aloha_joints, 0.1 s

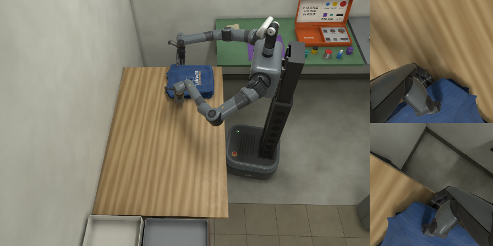R joints 56 42 -49 53 87 -80 101, 682 -234 51, -5 84 -54, 3 -54 -84, 46, tips 17 16 124, 26 78 125, 6 78 124, -15 79 121. L joints 49 45 -58 95 71 -68 161, 620 61 54, 27 -80 -54, 17 -52 84, 47, tips 17 -15 123, 26 -78 125, 6 -79 124, -15 -78 121. Torso joints 659. Base. Camera 167 1461 1758, 16 -56 -81, -97 -22 -5
[0.858, 0.787, -1.015, 1.651, 1.246, -1.180, 2.808, 0.49, 0.017, -0.015, 0.123, 0.026, -0.078, 0.125, 0.006, -0.079, 0.124, -0.015, -0.078, 0.121, 0.978, 0.727, -0.856, 0.928, 1.526, -1.395, 1.757, 0.48, 0.017, 0.016, 0.124, 0.026, 0.078, 0.125, 0.006, 0.078, 0.124, -0.015, 0.079, 0.121, 0.659, 0.000, 0.000, 0.000]

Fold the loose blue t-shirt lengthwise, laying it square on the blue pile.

[0.857, 0.787, -1.016, 1.651, 1.245, -1.179, 2.809, 0.47, 0.017, -0.017, 0.123, 0.026, -0.076, 0.125, 0.006, -0.076, 0.124, -0.016, -0.076, 0.121, 0.979, 0.726, -0.856, 0.925, 1.526, -1.395, 1.755, 0.47, 0.017, 0.018, 0.124, 0.026, 0.076, 0.125, 0.006, 0.076, 0.124, -0.016, 0.076, 0.121, 0.659, 0.000, 0.000, 0.000]
